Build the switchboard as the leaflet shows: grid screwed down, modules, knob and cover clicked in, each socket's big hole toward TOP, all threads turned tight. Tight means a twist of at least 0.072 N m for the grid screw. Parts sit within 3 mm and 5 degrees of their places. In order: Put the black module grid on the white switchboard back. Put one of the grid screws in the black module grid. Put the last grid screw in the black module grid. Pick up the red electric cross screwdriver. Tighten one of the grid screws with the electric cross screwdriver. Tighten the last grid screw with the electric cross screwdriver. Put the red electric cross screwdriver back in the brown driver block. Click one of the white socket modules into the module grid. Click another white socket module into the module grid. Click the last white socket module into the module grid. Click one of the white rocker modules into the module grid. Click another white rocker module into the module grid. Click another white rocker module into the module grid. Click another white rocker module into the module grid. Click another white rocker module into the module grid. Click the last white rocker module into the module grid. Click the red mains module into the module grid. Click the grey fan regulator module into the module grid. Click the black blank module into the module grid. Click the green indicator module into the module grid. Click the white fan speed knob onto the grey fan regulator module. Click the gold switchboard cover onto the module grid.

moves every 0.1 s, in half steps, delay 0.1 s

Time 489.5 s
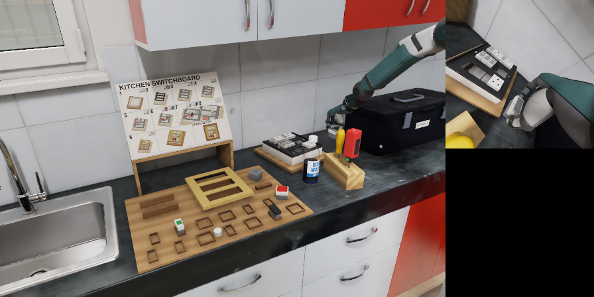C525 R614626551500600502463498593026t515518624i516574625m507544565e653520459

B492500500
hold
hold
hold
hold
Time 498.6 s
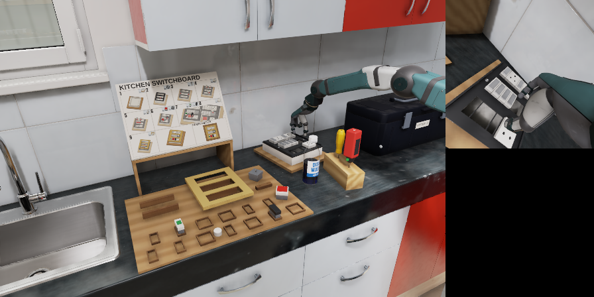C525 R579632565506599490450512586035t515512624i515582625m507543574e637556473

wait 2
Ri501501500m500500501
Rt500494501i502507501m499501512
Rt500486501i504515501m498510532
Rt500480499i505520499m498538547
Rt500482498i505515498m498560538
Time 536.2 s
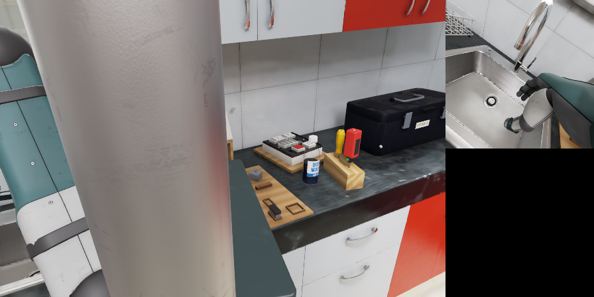C525 R357626416480598494457497590055t515512624i521581625m504582626e421511349

B506500424
B506500421
R500500502 B506500418
B506500416
B507500414
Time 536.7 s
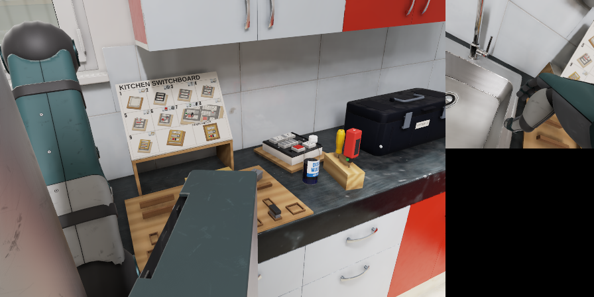C525 R388626444479598499484497599055t515512624i521581625m504582626e430511362

B507500413
B507500412
B507500411
R502500500 B507500412
B507500413
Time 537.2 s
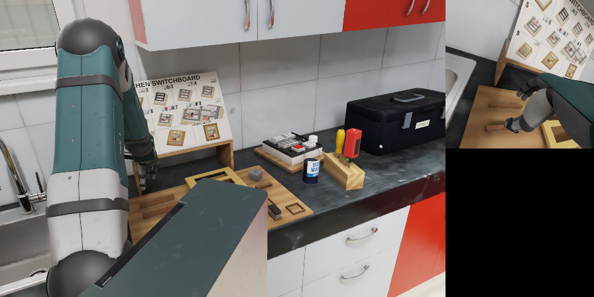C525 R430626464480598506516497599055t515512624i521581625m504582626e444511372

B506500416
B506500418
B506500421
B506500424
B506500428
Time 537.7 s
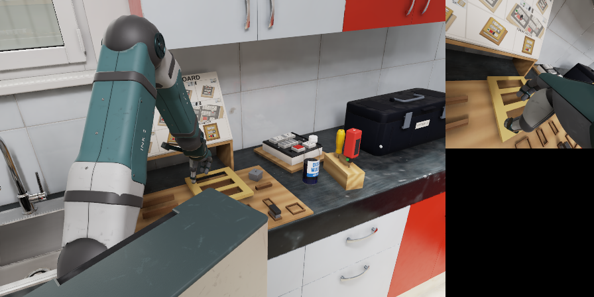C525 R474626469483598512544497590055t515512624i521581625m504582626e460511377

B506500434
R500500500 B505500439
B504500444
B504500450
R499500499 B504500456
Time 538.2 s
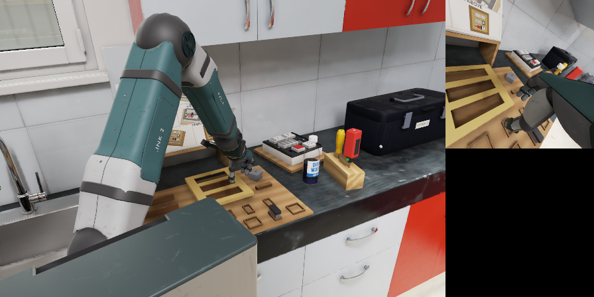C525 R506626464486598515563497577055t515512624i521581625m504582626e473511378

B503500463
B502500470
R500498500 B502500477
B502500485
B501500492
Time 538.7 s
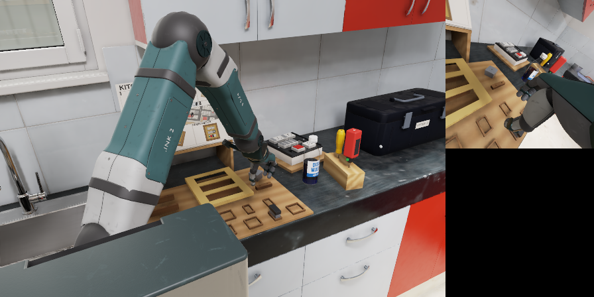C525 R522626459487598517572497569055t515512624i521581625m504582626e480511377

hold
hold
R500500500
hold
hold
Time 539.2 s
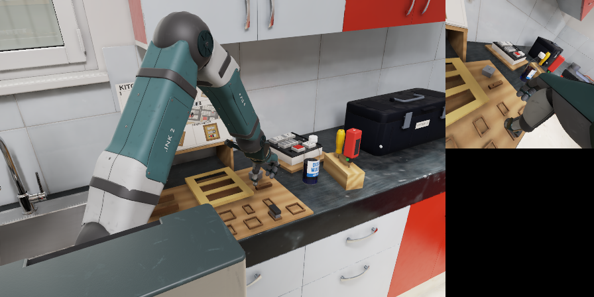C525 R523626458488598517572497569055t515512624i521581625m504582626e481511377

hold
R504500522500498500500
R509500544
R514500569500496500500
R517500589500494500500
R520500600500494500500
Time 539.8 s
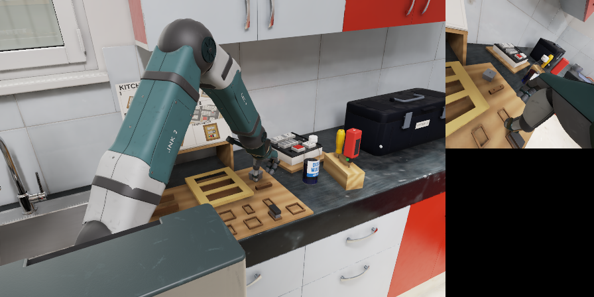C525 R525626467487598517571498570055t515512624i521581625m504582626e482514381

R520500603501494498500
R520500603503494499500
R520498600503496499500
R520498600503496499500
R520500593501496498500
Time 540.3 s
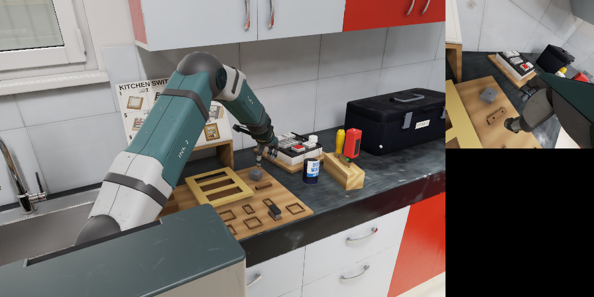C525 R530626493486598516567498574055t515512624i521581625m504582626e486530395

R514500572
R510500550503498499500
R504498527
hold
hold
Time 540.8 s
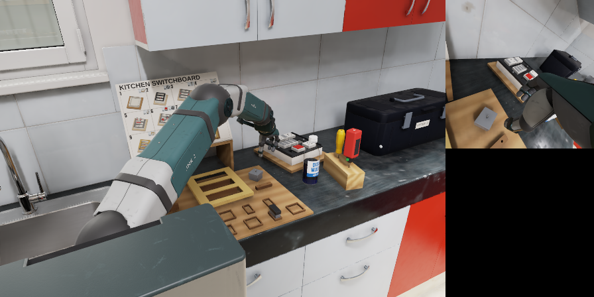C525 R533626510486598515566497575055t515512624i521581625m504582626e488546403

hold
hold
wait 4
R502500501
hold
hold
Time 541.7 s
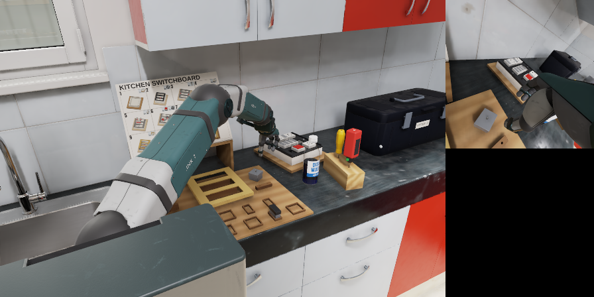C525 R533626510486598516566497575055t515512624i521581625m504582626e488546403

hold
R489520505498498499500
R479544510498496499500
R466568515498494499500
R461578519498492499500
R464570517500492500500
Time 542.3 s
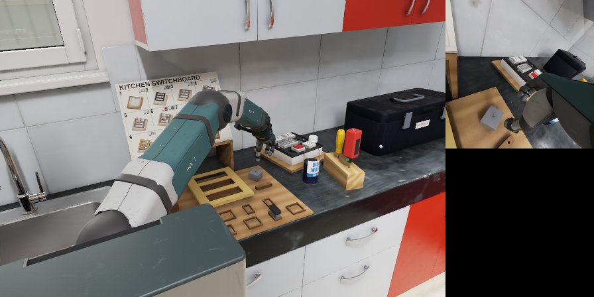C525 R529634512486598515563497577055t515512624i521581625m504582626e487551405

R474550514
R486524507501498498500
hold
R498500499500500500500
hold
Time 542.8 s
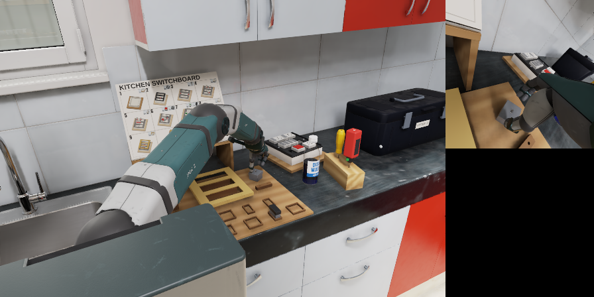C525 R524646515486598514560497580055t515512624i521581625m504582626e485558408

hold
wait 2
R497514501
R496528499501498498500
R496534499
R498530499
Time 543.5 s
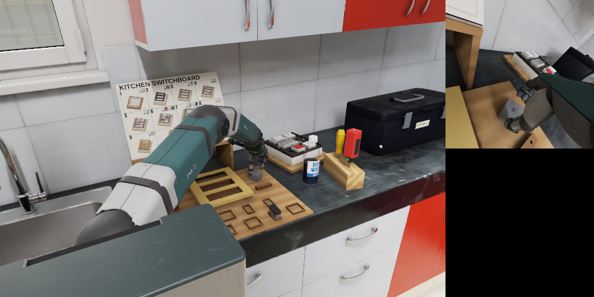C525 R523648515486598514560497580055t515512624i521581625m504582626e485560409

R500518500
hold
hold
hold
Rt500510500i500495500m500489500
hold
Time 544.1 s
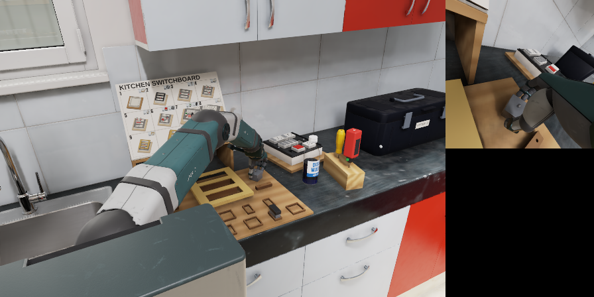C525 R523652515486598514560497580054t515512624i521581625m504582626e485562409

Rt500504500i500495500m500494500
Rt500498500i500495500
Ri500495500
Rt500503500i500499500m500498499
Rt500510499i500498500m500496499
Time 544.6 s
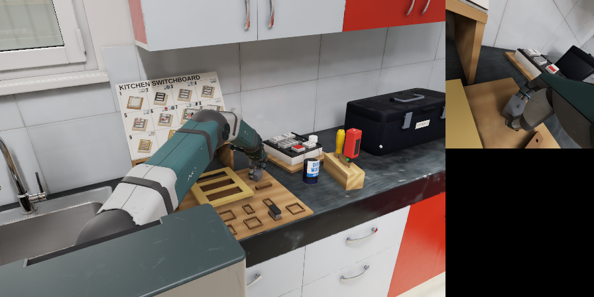C525 R523652515486598514560497580044t515516624i521574625m504574626e485562409

Rt501515498i500495499m500495499
Ri500493499m500495499
Rt501514497i500491498m501493498
R500496500m501492498
R500488500
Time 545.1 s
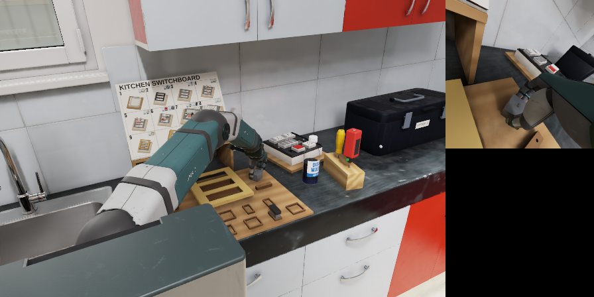C525 R523652515486598514560497580040t516519624i521574625m504574626e485562409

R500472500
R500454500
R498434499
R498422496
R490418483
